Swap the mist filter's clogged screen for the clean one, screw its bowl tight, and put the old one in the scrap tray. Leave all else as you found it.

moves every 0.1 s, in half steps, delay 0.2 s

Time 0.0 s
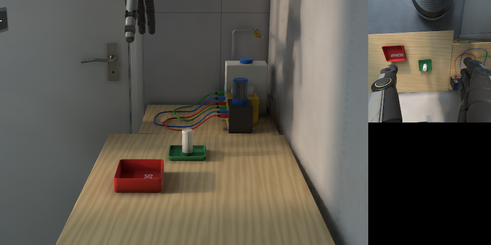C515 R463554694500600500511500599152t500408676i530590678m500590678r470590678e377408698

hold
B505500500
B517500500
B530500500
B534500500
B525500500
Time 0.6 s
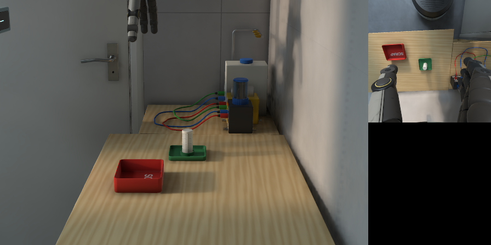C515 R467554693500600500511500599152t500408676i530590678m500590678r470590678e379408698

hold
hold
hold
hold
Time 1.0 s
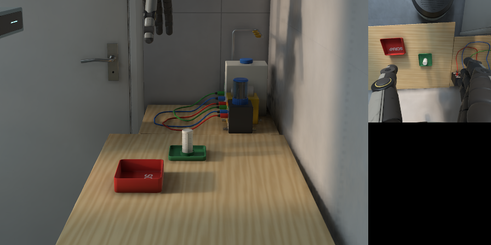C515 R476554692499600500511500599152t500408676i530590678m500590678r470590678e390408697

hold
hold
hold
hold
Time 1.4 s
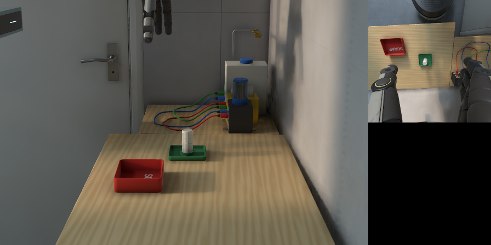C515 R476554692500600500511500599152t500408676i530590678m500590678r470590678e389408697

R506504504500512500500t500501500i500499500m500499500r500499500
R512506511500526500500t500504500i500495500m500495500r500495500
R524510522500544500500t500508500i500492500m500492500r500492500
R533514529500560500500t500510500i500491500m500491500r500491500
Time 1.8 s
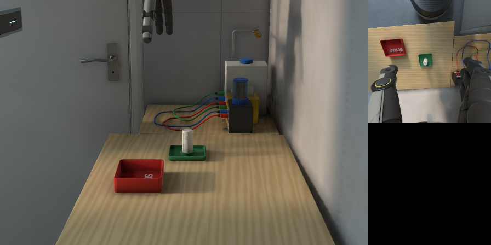C515 R476555693500600500517500599152t500408676i530589678m500589678r470589678e390408697

R539520535500576500500t500510499i500490499m500490499r500490499
R542522537500584500500t500509499i500490499m500490499r500490499
R545522540500588500500t500507500i500490500m500490500r500490500
R545522540500588500500t500506500i500490500m500490500r500490500
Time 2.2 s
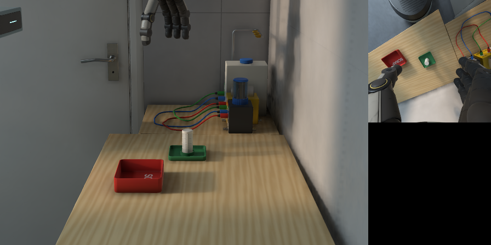C515 R483558699499600500559501581133t500420676i530576678m500576678r470576678e396411702

R545522542500590500500t500507500i500489500m500489500r500489500
R547522541499592498500t500507500i500489500m500489500r500489500
R548522543499594498500t500508499i500489500m500489500r500489500
R546524544499594498500t500508499i500489500m500489500r500489500
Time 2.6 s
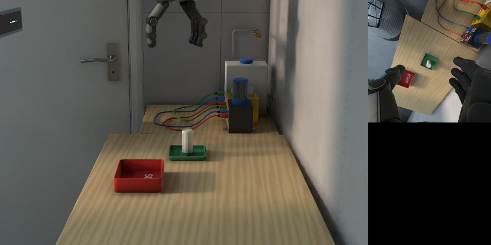C515 R493562707499600500596501529113t500428676i530564678m500564678r470564678e405417712

R547524541500594500500t500509500i500488500m500488500r500488500
R547524541502594499500t500510500i500488500m500488500r500488500e535542566
R547524541501594497500t500510500i500495500m500495500r500495500e531544568
R546524544499594498500t500511500i500495500m500495500r500495500
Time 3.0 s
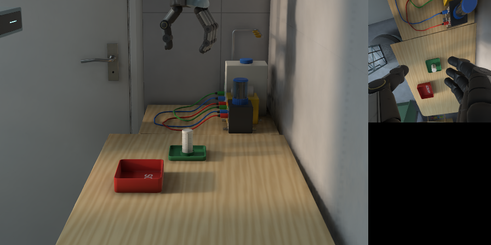C515 R503567716499600500593501463090t500437676i530550678m500550678r470550678e412425725

R546522544500594500500t500510500
R547522541500592500500t500510500i500497500m500497500r500497500
R547524539500590500500t500506500i500496500m500496500r500496500
R545524540499590498500t500501500i500499500m500499500r500499500
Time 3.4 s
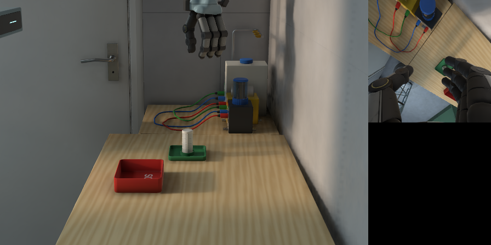C515 R513572724499600501549501413072t500449676i530544678m500544678r470544678e419435738

R545522540499590498500t500502500
R545522540500588500500t500507500i500497500m500497500r500497500
R542522539500586500500t500517497i500491499m500491499r500491499
R542522537500586500500t500502500i500501500m500501500r500501500
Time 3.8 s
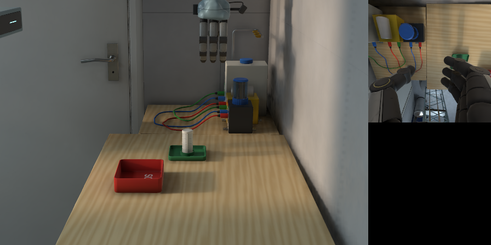C515 R522577733500600500486500401067t500453676i530542678m500542678r470542678e424446750

R542520537500584500500t500497500i500503500m500503500r500503500
R542520537500582500500
R544522536499582498500
R541520535499582498500
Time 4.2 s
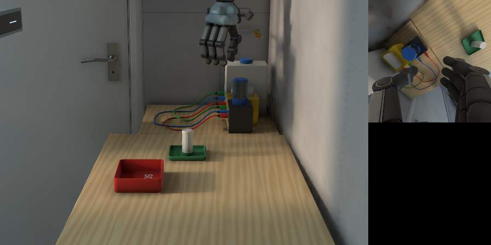C515 R531581741499600500432500427060t500458676i530541678m500541678r470541678e429459758

R537518536500578500500e516562524
R535518530500572500500e517562520
R529516524502558499500
R520510516501542497500
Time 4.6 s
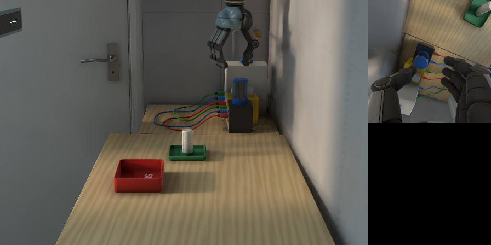C515 R539585748499600500403499475063t500456676i530542678m500542678r470542678e433472764

R511504509499524498500
hold
hold
hold
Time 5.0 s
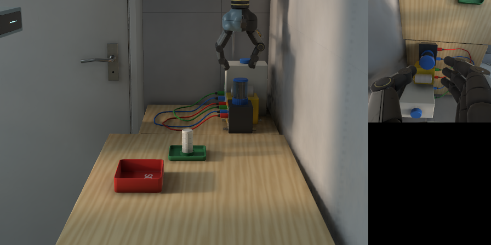C515 R543587751500600499400500502063t500456676i530542678m500542678r470542678e435479766

hold
hold
R505514503
R509528503
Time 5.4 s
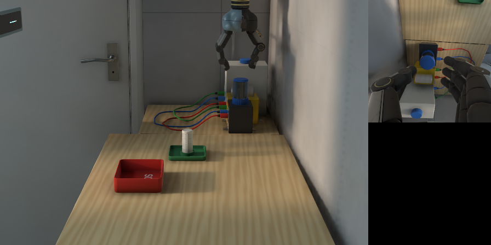C515 R543587751500600499400500501063t500456676i530542678m500542678r470542678e435480766

R508546504
R504556501502500499500
R500564500
R499562498
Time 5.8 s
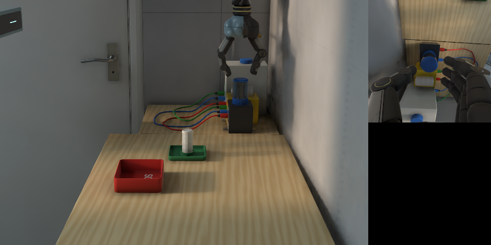C515 R545594752500600499400500501063t500456676i530542678m500542678r470542678e436484765

R500552500
R498538501
R500520500
hold
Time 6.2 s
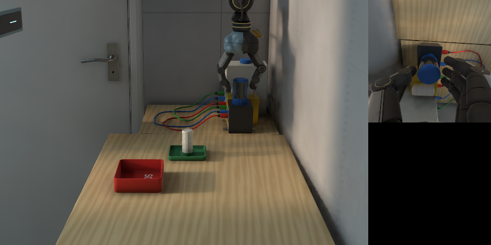C515 R545606752500600500400500501063t500456676i530542678m500542678r470542678e439491764

hold
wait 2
R500500500500498500500t500501500i500499500m500499500r500499500
R500500500500496500500t500505500i500495500m500495500r500495500
R500500500500494500500t500508500i500492500m500492500r500492500
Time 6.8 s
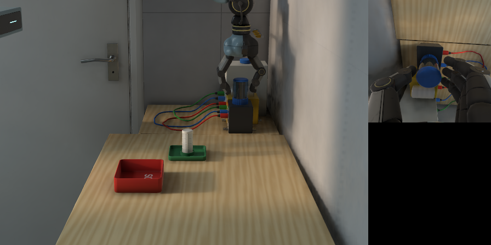C515 R545608752500600500400500501063t500456676i530542678m500542678r470542678e439492764

R500500500500494500500t500511500i500489500m500489500r500489500
R500498500500494500500t500512500i500488500m500488500r500488500
R499498498500494500500t500504500i500488500m500488500r500488500
R497500499500494500500t500509498i500498499m500496499r500498499
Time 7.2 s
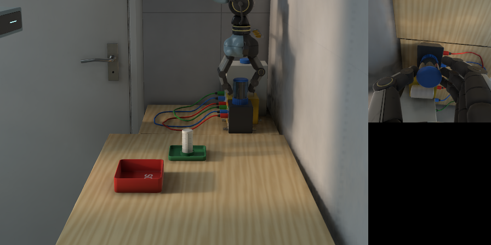C515 R545608752500600500400500498050t500462676i530535678m500535678r470535678e439492764

R497500499500492500500t500520494i500496498m500490497r500496498
R500500500500482500500t500529489i500493496m500486495r500493496
R497500499500468500500
R496498499500442500500t500529489i500491498m500479494r500491498
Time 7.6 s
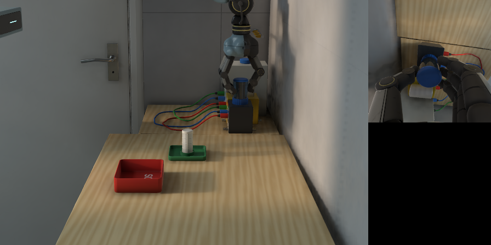C515 R545608752500600500400500493045t500465676i530526677m500533679r470526677e439492764

R495498497500420500500t500528490m500478494r500495499e506476473
R495498497500408500500i500493499r500497500
R497496497499406498500
R497498499501404497500i500493498m500477494
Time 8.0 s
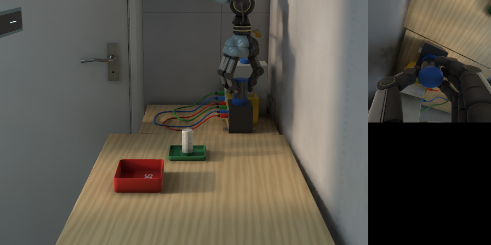C515 R545608752499600500409499458044t500468675i530522676m500535678r470516674e440490761

R499498498501406497500
R499498496502406499500
R501498497502406499500
R501498497502406499500
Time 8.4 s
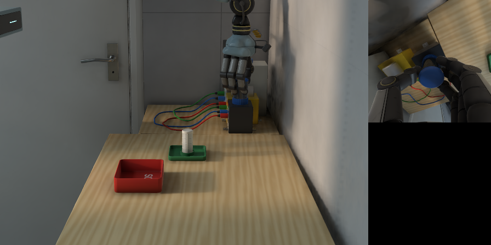C515 R544608752500600499455499411043t500469675i530523676m500536678r470516674e441486756

R504498499502408499500t500525491i500491497m500475493
R504498499502406499500
R504496501502404499500
R507496502504402499500
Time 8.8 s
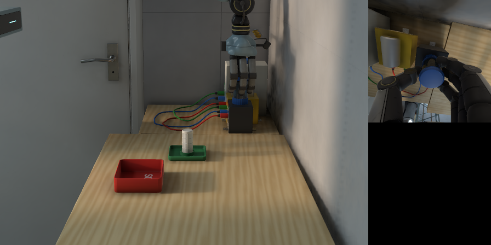C515 R544608752499600499520499402044t500470675i530524676m500536678r470516674e442484751

R507498502504402499500
R508498504502404499500
R506498504502404499500e506498479
R506496506502402499500
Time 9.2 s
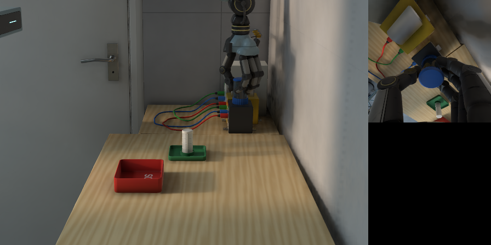C515 R544608751500600499578500437044t500469675i530523676m500536678r470516674e444481745

R505498509502402499500
R505498509502402499500
R503498509502402499500
R504498511501404502500
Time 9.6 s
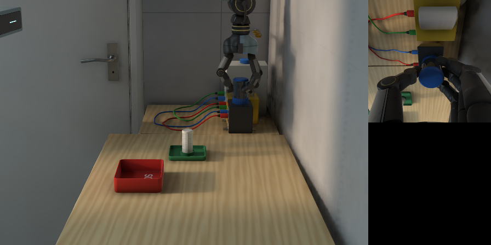C515 R544608750500600499600500501044t500469675i530523676m500536678r470516674e445480740

R502498512501404502500
R500498513500402500500
R497498511502402499500
R496498512501402502500
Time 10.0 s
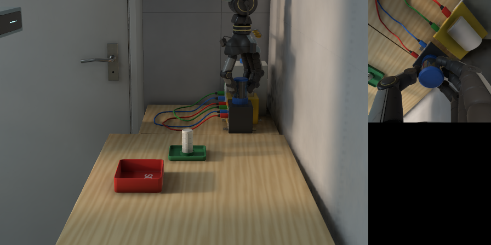C515 R545608750500600499577501564044t500469675i530523676m500536678r470516674e446480733

R496498512501402502500
R493498511500402500500
R493498511500404500500
R490498509501404502500
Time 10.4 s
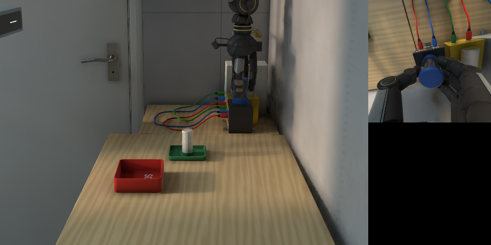C515 R546608750500600500518500598044t500469675i530523676m500536678r470516674e447481727

R490498508501402502500
R489498506500402500500
R489498506500402500500
R489498504498404501500
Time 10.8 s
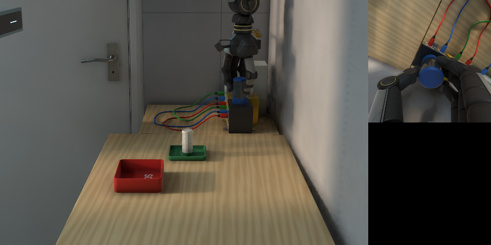C515 R546607751500600500451500587044t500469675i530523676m500535678r470516674e448482721

R490498501498404501500
R490498501500404500500i500493498
R491498499501406502500
R491500497499420503500e502514468
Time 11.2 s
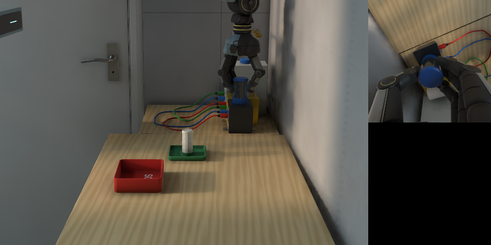C515 R546607752501600500407501536044t500468676i530522676m500535678r470516674e449484716

R492500496498440501500e502514468
R494498496500464500500
hold
hold
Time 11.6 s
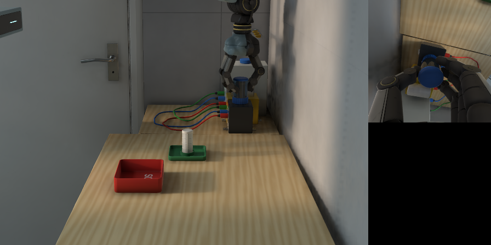C515 R545607753500600500402500480044t500468676i530522676m500535678r470516674e450487711

hold
R494500496500504500500t500514496i500497499m500488497
R494500496500506500500t500501500i500499500m500499500
R496498493500506500500t500499500i500501500m500501500r500501500
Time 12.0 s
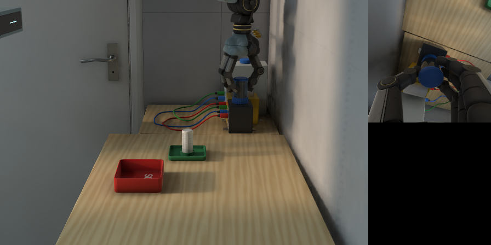C515 R545607753500600500404500473044t500468676i530522676m500535678r470516674e450488709

R496500495500506500500
R499500496500508500500t500501499i500502500m500501500r500502500
R497500499500508500500t500501499i500502500m500502500r500502500
R497500497498506501500t500498500i500506501m500505500r500506501
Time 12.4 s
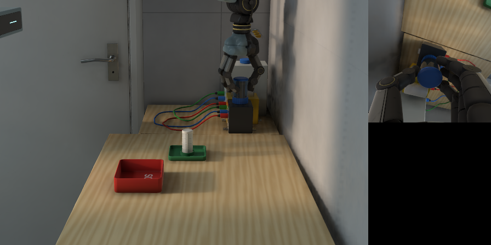C515 R545607752500600500403500476048t500464676i530523676m500536678r470516674e450487709

R499500496498506501500t500493500i500513502m500508500r500516503
R499500498500508500500t500491500i500514502m500507500r500519503
R500500500500508500500t500492500i500511501m500504500r500516503
R500498500500516500500t500497500m500501500r500510501
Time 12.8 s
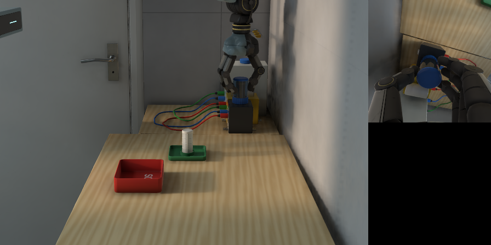C515 R545607752500600500402500480055t500462676i530529677m500540678r470523675e450487710

R500498500500530500500t500501500m500499500
R500500500500556500500m500498500
R498500501500578500500i500501500m500497500
R498500501500590500500
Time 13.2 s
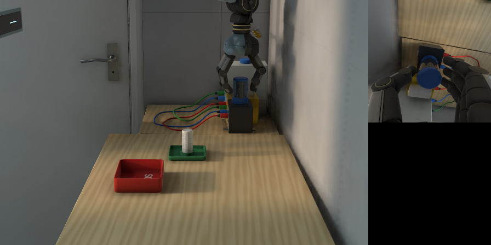C515 R545607752500600500400500493065t500456676i530540678m500544678r470539678e450486710

R500498500500592500500
R500498500500594500500
R500498500500594500500
R500500500500596500500
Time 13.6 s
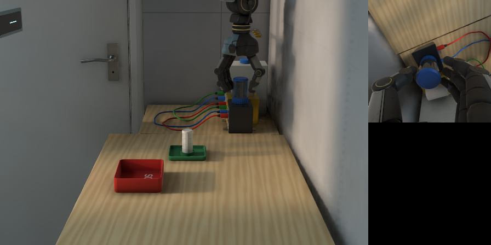C515 R544607752500600500414500550061t500457676i530540678m500541678r470540678e449484715

R500500500501596502500
R500500500501596502500
R500500500500596500500
R500500500500596500500
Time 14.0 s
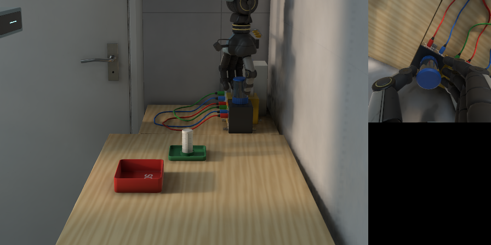C515 R545607752500600500465500594061t500457676i530540678m500541678r470540678e448482720

R498498501500596500500
R500498500500596500500
R500498500500596500500
R500500500500596500500
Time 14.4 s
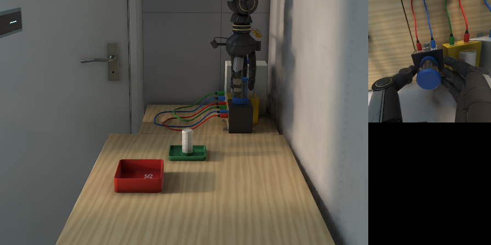C515 R545607752500600500533500594061t500457676i530540678m500541678r470540678e447481726

R500500500500596500500
R500500500500596500500
R500498500501596502500
R500500500501596502500
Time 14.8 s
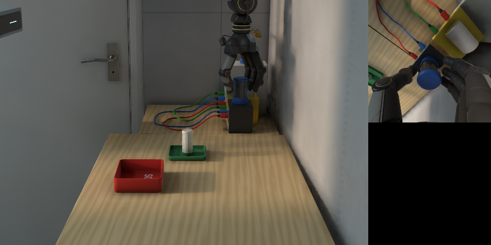C515 R545607752500600500586500551061t500457676i530540678m500541678r470540678e446480732

R498500501500596500500
R498500501500596500500
R498498501500594500500
R500500500500596500500
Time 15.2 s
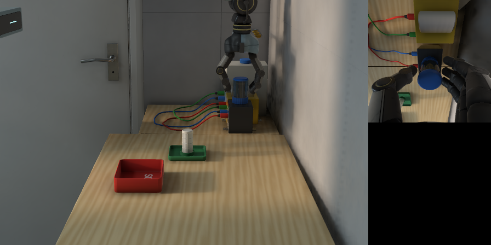C515 R545607752500600500599500485061t500457676i530540678m500541678r470540678e445480738

R500500500500596500500
R500500500500596500500
R500500500501596502500
R500500500501596502500
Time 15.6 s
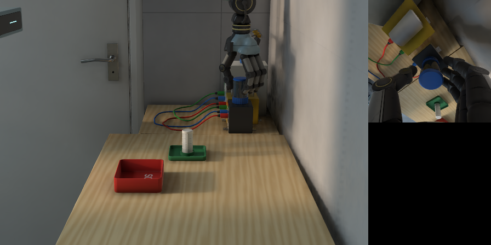C515 R545607752500600500567500425061t500457676i530540678m500541678r470540678e444481744

R500500500500594500500
R498500501498592501500
R499500498498592501500
R500500500500592500500
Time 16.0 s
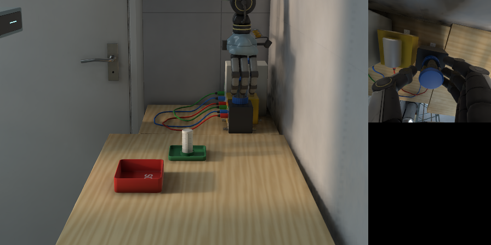C515 R545607752500600501504501400061t500457676i530540678m500541678r470540678e443483749

R500498500500592500500
R498498501500592500500
R500500500500592500500e495516529
R499502498501594502500e490532546
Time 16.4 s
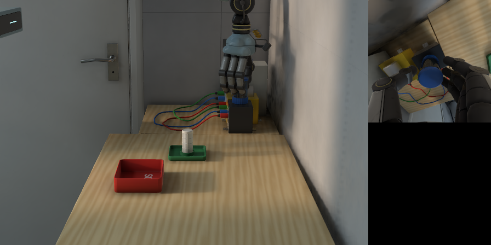C515 R545607752500600500442500419061t500457676i530540678m500541678r470540678e441485754

R498502501501594502500e483550564
R501500502500582500500e483548558
R501500502498558501500
R501500497500532500500
